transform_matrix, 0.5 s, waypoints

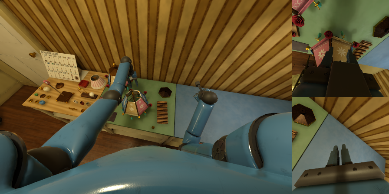R 489 -432 275, 60 -32 -74, 29 -77 57, 13. L 651 64 216, -20 -16 -97, 3 -99 16, 46. Base. Camera 100 -5 884, 54 -3 -84, -6 -100 0
right matrix: 0.748 0.286 0.599 0.489 0.549 -0.774 -0.316 -0.432 0.373 0.565 -0.736 0.275; gripper: 0.013
left matrix: 0.979 0.029 -0.202 0.651 -0.005 -0.987 -0.162 0.064 -0.204 0.160 -0.966 0.216; gripper: 0.046
base: 0.000 0.000 0.000

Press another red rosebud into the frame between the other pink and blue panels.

right matrix: 0.748 0.285 0.599 0.489 0.548 -0.774 -0.317 -0.431 0.373 0.566 -0.736 0.276
left matrix: 0.824 -0.531 -0.196 0.638 -0.559 -0.818 -0.135 0.165 -0.089 0.221 -0.971 0.196
